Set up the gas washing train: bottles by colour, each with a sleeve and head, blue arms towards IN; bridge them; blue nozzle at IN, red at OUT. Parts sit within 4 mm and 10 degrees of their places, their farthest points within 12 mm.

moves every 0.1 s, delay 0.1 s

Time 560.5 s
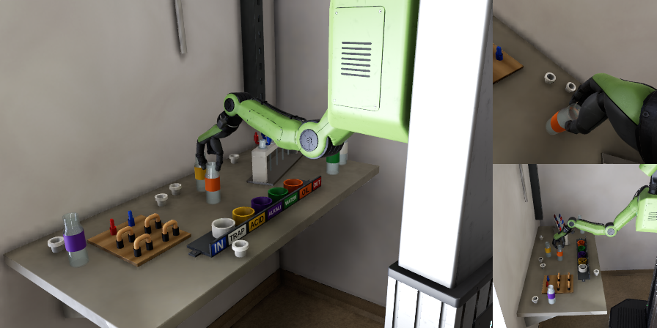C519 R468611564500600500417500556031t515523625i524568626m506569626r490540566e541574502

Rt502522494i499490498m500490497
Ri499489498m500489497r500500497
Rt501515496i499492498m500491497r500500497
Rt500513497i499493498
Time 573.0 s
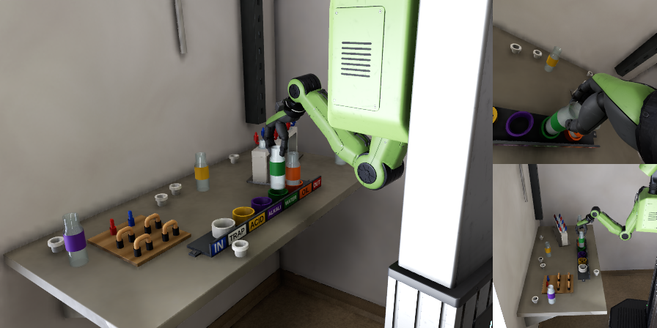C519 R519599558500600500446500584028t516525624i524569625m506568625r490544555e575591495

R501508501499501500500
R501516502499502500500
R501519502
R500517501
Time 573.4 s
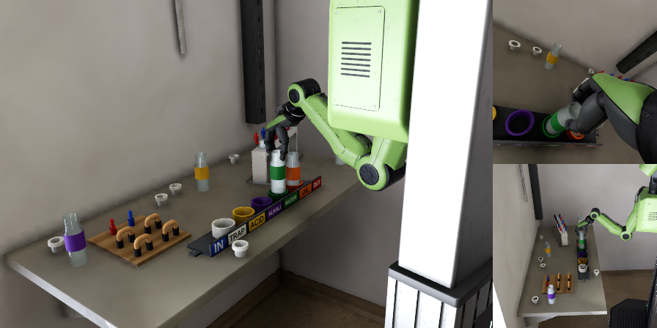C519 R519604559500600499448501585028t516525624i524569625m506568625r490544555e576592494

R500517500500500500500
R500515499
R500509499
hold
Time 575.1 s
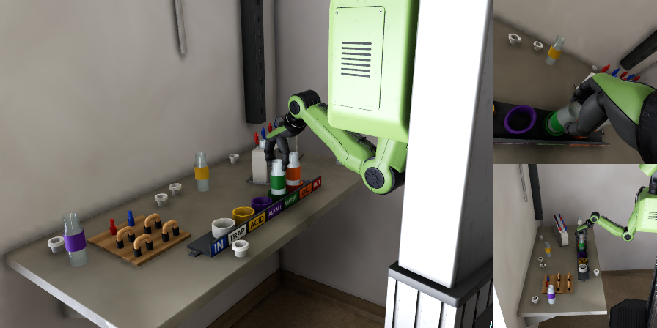C519 R519610559500600499448501585041t515519624i524575625m506575625r490542560e578593492

R503472503501501500500r500498504
R507474508501504500500t500496500i500504500m500504500r500499502
R515482518500510500500
R523491528500515500500
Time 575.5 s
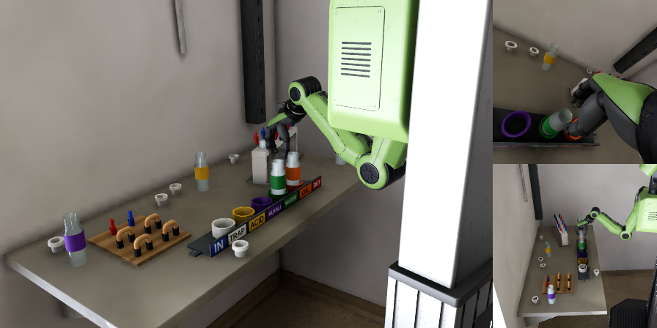C519 R521598561500600500451500587045t515517624i524577625m506577625r490540565e577590499

R528498534500518500500
R530501536500519500500
R531502537500519500500
R532502538500519500500
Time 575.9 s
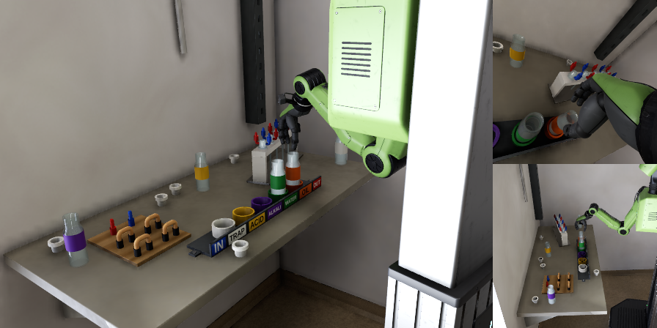C519 R532598576500600500476500597049t515515624i524579625m506579625r490540566e585586510

R534503540500520500500
R536502542500520500500
R536502542500519500500
R537502542501518500500
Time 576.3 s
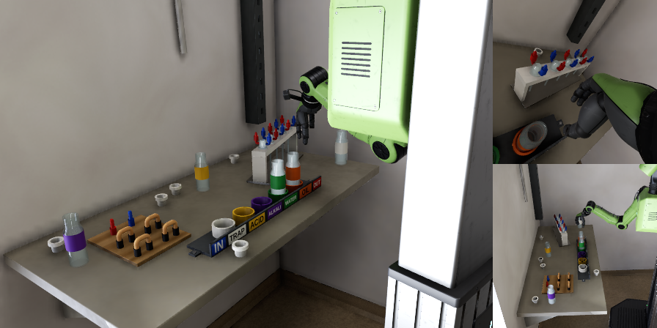C519 R545599593500600499504501600049t515515624i524579625m506579625r490540566e591579520

R537502543501516500500
R537502543501515500500
R537502543500513500500
R537503543500511500500
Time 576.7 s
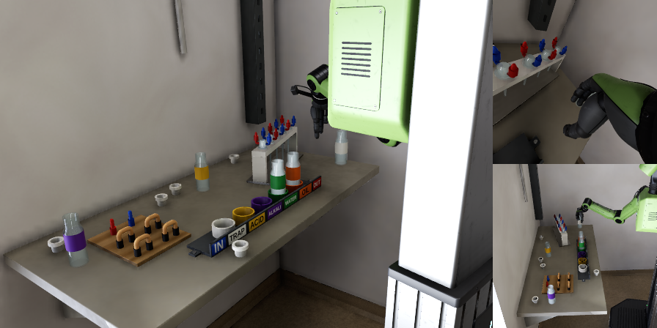C519 R559600612500600500528500596049t515515624i524579625m506579625r490540566e592571530

R537502543500508499500
R537502542501506500500
R535502540
R532502536501500500500
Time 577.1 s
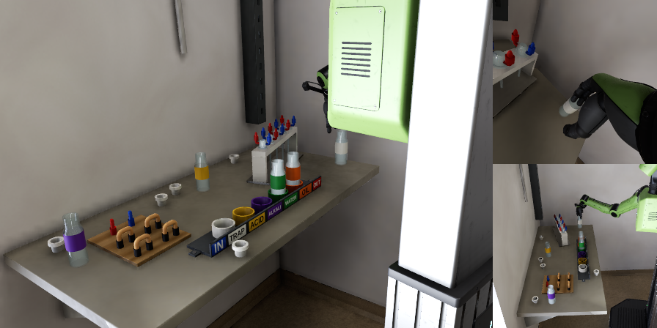C519 R574601631500600500539501592049t515515624i524579625m506579625r490540566e590559540

R524501528501497499500
R517500519501496499500
R508500510
hold
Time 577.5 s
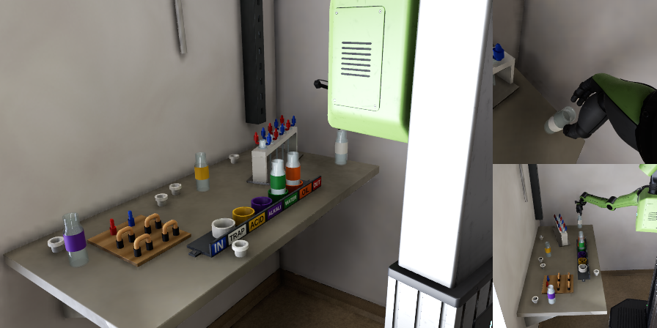C519 R583602641500600500537500593049t515515624i524579625m506579625r490540566e588549545

R499500500500499500500
hold
hold
hold
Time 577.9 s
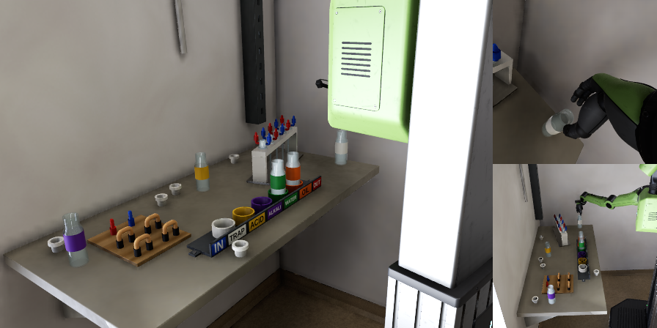C519 R583602642500600500535500594049t515515624i524579625m506579625r490540566e588547546

hold
hold
R499500499
hold
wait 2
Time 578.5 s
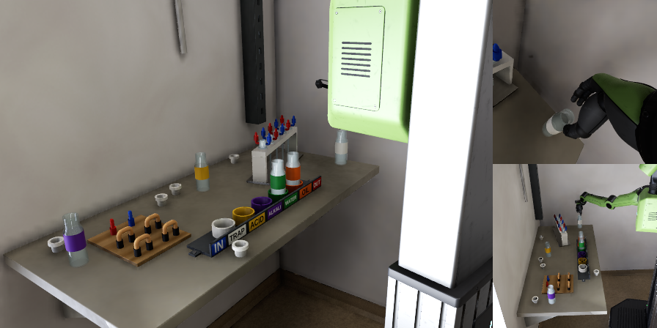C519 R583602642500600500535500594049t515515624i524579625m506579625r490540566e588548546

R500508500500499500500t500503500i500499500m500499500
R500516500500498500500t500508500i500497500m500497500r500500499
R500519500500497500500t500503500i500499500m500499500r500500501
R500516500500497500500t500507500i499496500m500496500r500500499
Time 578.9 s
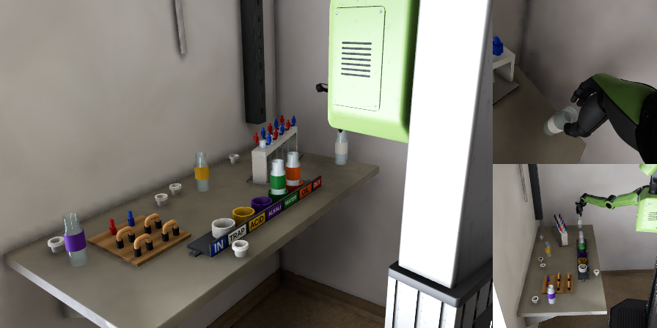C519 R583606642500600500533500594043t515520624i524578625m506577625r490540565e587547546

R500513500500497500500t500497500i500499500m500499500r500500501
R500510500500497500500
R500506500
R500502500
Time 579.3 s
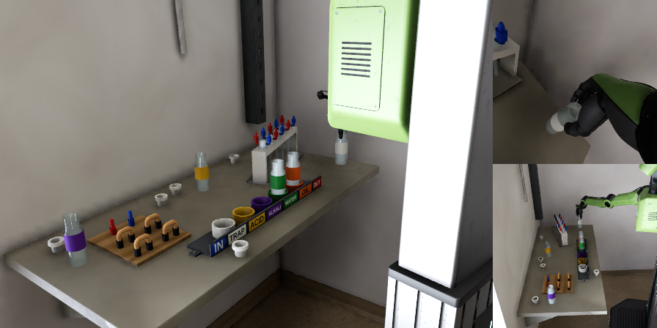C519 R583612642500600500529501596043t515518624i524576625m506576625r490540566e585545547

hold
Rt500504500i500496500m500496500
R500500500t500512500i500488500m500488500
hold
Rt500501500i500499500m500499500
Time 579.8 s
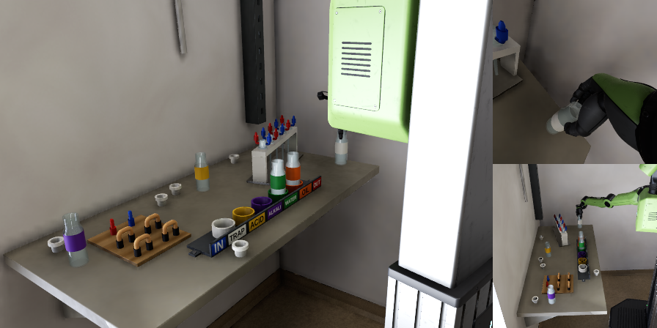C519 R583612642500600500529500596031t515523624i524569626m506569626r490540566e585544547

Rt501510498i499498499m500498498r500500498
Rt502519495i499494498m499494497r500500497
Rt502522493i499490497m499490496r500500497
Rt501519494r500500497
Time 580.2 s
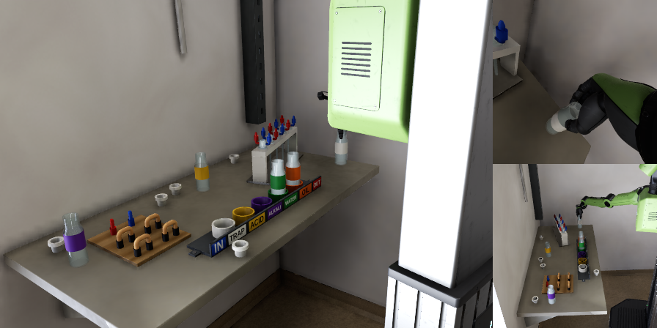C519 R583612642500600500529500596029t515525624i524570625m506570625r490540565e585544547

Rt501521494i498487497m500488496r500500497
Rr500500497
Rr500500497
R500497500
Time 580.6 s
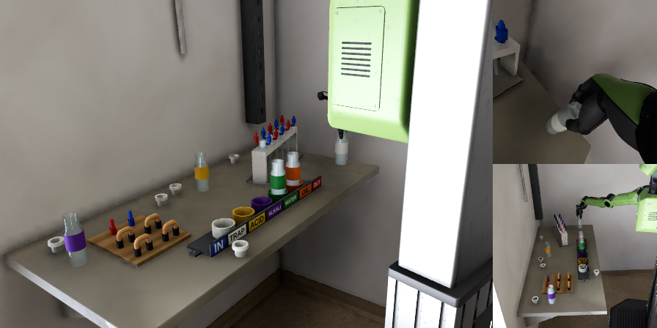C519 R583612642500600500529500596028t515526624i524569625m506569625r490540561e585544547

R500489500500502500500r500501497
R500479498501505500500
R497476492501508500500
R495480483500509500500r500501499
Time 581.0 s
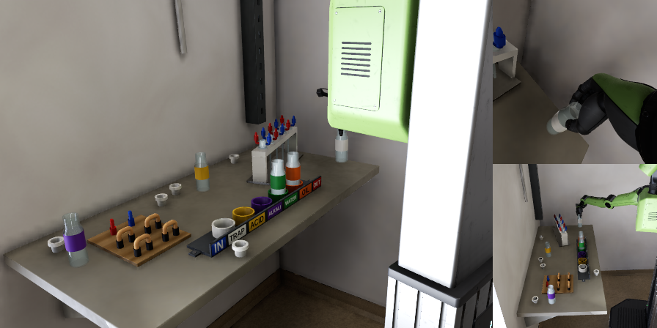C519 R583607641500600500534500594028t515525624i524568625m506568625r490541557e588550545

R492487474500509500500
R489493466500508500500
R486498459500507500500r500501499
R484499453500506500500
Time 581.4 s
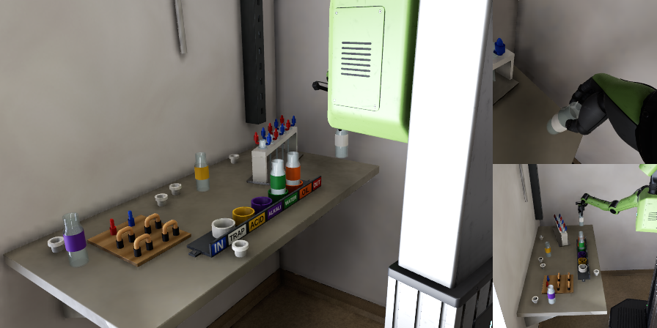C519 R580602630500600501545499589028t515525624i524568625m506568625r490542556e596563536

R483500450499504500500
R482500449499502500500
R481500448499499500500
R481500448499496500500
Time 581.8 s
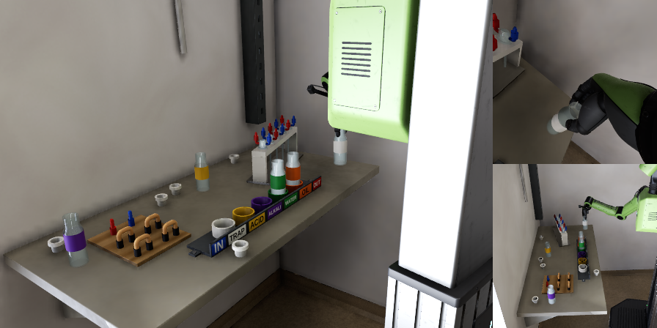C519 R575602611500600501550499587028t515525624i524568625m506568625r490543556e602571528

R480500448500493500500
R479500449500489500500
R476500452499485500500
R475499455499482500500
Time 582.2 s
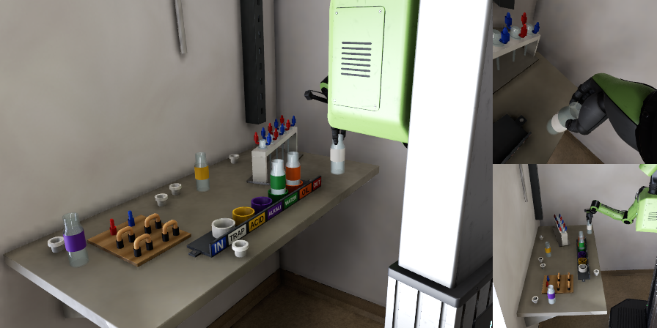C519 R569602589500600501541499591028t515525624i524568625m506568625r490543556e608579517

R474499460499481500500
R475499464499481500500
R475498468500481500500
R475498470500481500500
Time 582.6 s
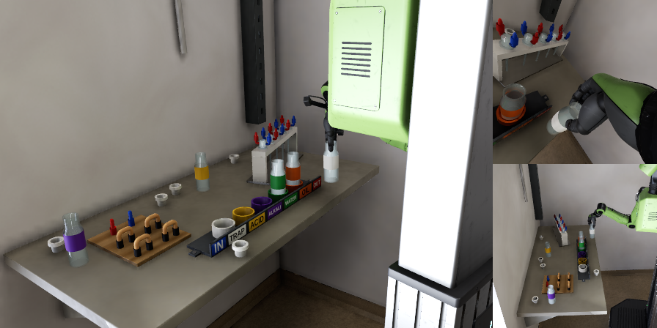C519 R559601570500600501513499599028t515525624i524568625m506568625r490543556e609586504

R474498471500481500500
R474498471500481500500
R474498472500481500500
R474498472500482500500
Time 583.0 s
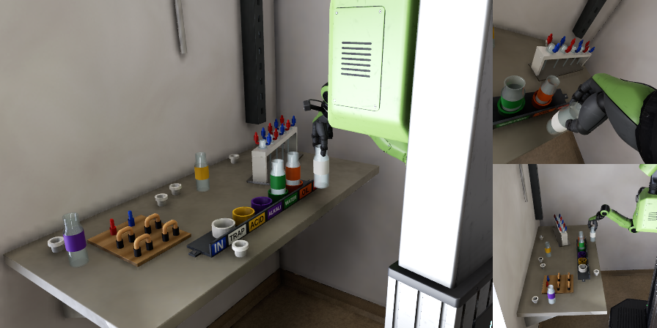C519 R549600557500600501485499599028t515525624i524568625m506568625r490543556e603591495

R473498472500482500500
R474498473500482500500
R477498476500484500500
R483498482500488500500t503522493m500490497
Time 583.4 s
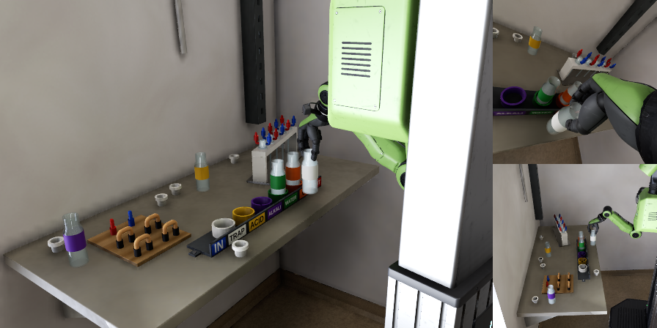C519 R540599547500600501462499593028t515525624i524568625m506568625r490543556e596594488

R490499490500494500500
hold
R499500499499500500500
hold
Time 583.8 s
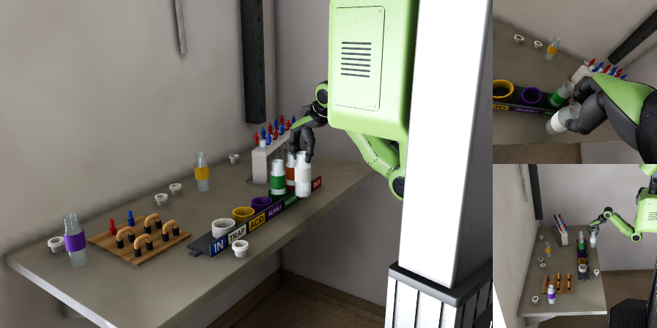C519 R535599542500600501452499588028t515526624i524569625m506569625r490543556e592595483

R499499500500500500500
R500499500 B500500501
B500500508
B500500520
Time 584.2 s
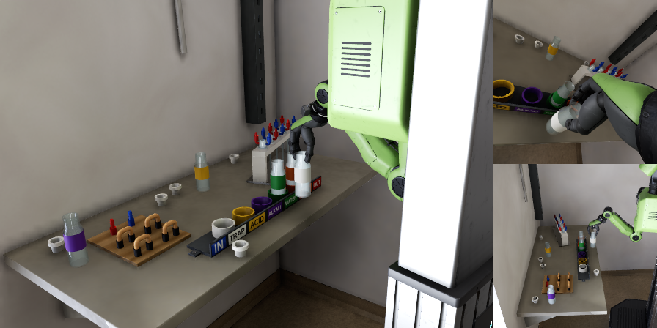C519 R535599542500600500452500588028t515526624i524569625m506569625r490543556e591595483

R499500500 B500500535
B500500548
B500500559
R499499499 B500500568
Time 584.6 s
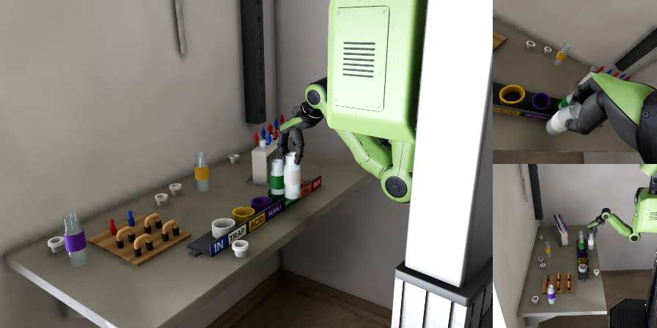C519 R525599539500600500444500583028t515526624i524569625m506569625r490543556e586595485

B500500574
B500500577
B500500576
B500500572
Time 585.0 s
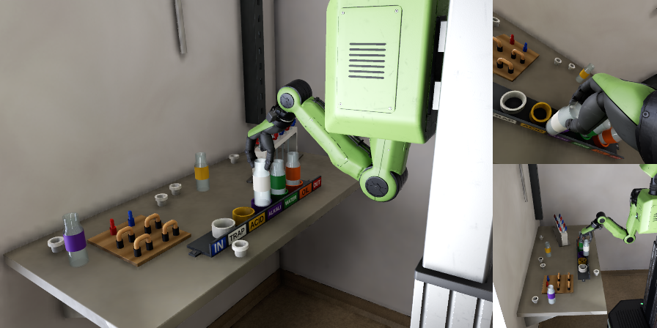C519 R500599526500600500426500567028t515526624i524569625m506569625r490543556e570595488

B500500566
B500500558
R500500500 B500500547
B500500533
